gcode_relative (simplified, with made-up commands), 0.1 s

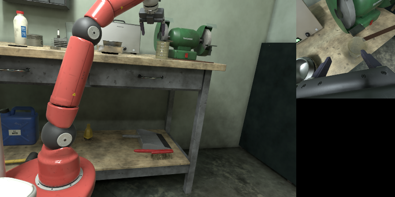R 514 -214 1027, 65 -2 -76, 2 -100 5, 92. Camera -518 -433 948, 95 20 -25, 22 -97 9

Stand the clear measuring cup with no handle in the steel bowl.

G91 G1 X2.1 Y-12.5 Z-0.1 A0.6 B-0.5 C-1.3 S91.9
